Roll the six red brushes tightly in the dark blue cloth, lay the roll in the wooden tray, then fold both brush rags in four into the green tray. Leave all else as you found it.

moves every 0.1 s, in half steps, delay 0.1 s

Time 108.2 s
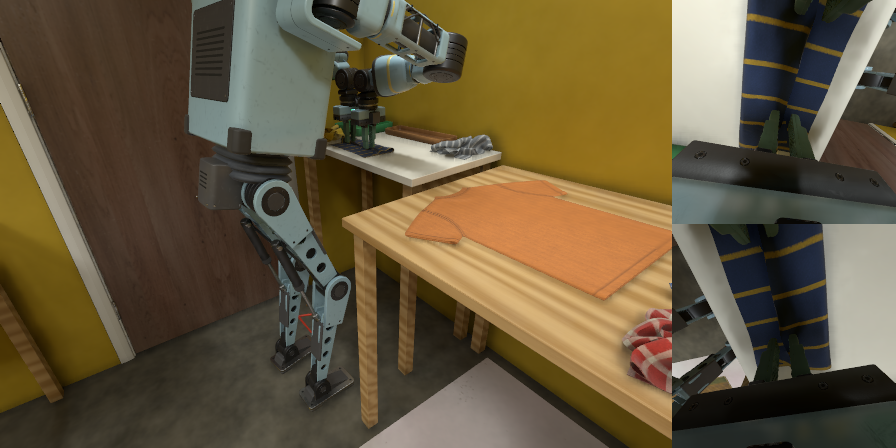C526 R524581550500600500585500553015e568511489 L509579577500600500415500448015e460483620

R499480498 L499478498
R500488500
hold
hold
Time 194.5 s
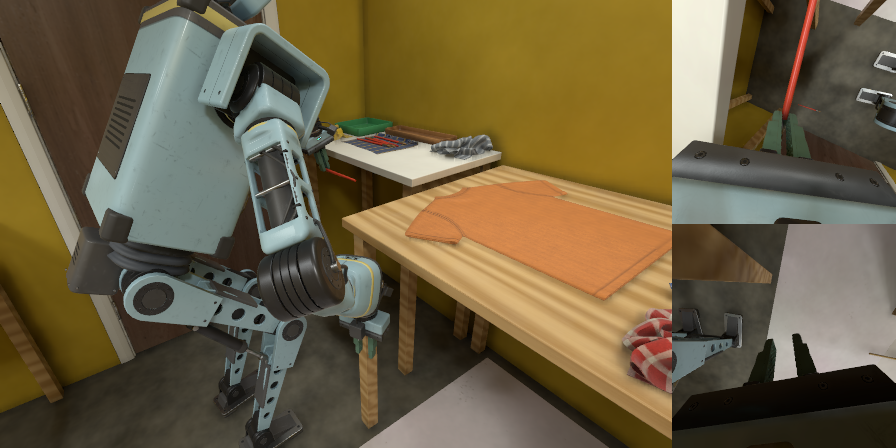C526 R508672405501600501586500449024e485572346 L486588538526595517426531440009e416554579

L522420513511510488500e517442517
L530428527508510488500e507458512
L541450546504506492500e499470511
L549472558499504496500
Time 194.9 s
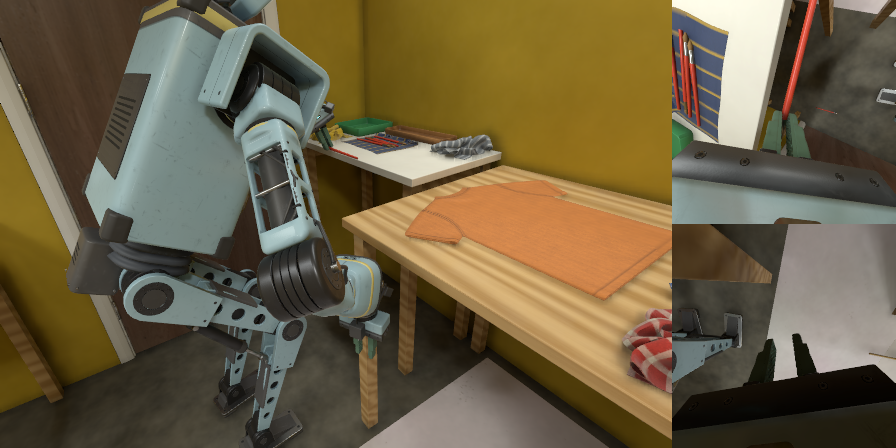C526 R508672405501600501586500449024e485572346 L491573541535591522425541448009e419545581

R502500499498500501500 L553486563499504498500
L552494566497504500500
R500500500 L552496566496504498500
L552494566
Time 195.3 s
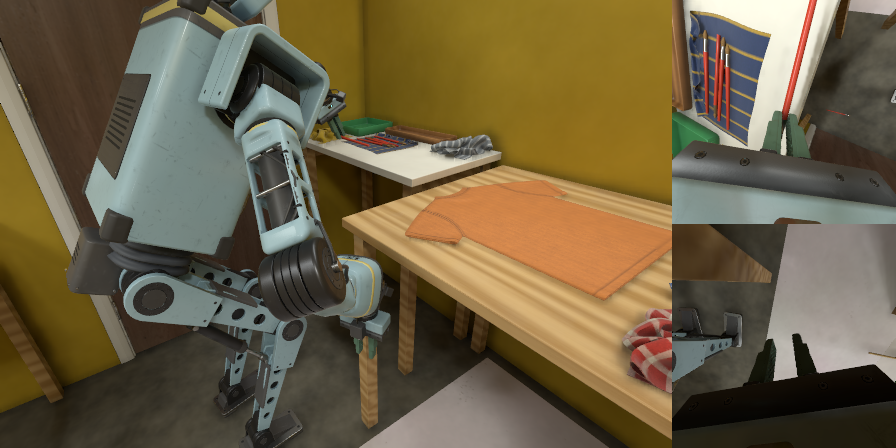C526 R508672404500600500586500449024e486572347 L502569555536591519424541450009e418541583

L552496566499502498500
L554500564499504498500
L556504563499502498500
L556506563
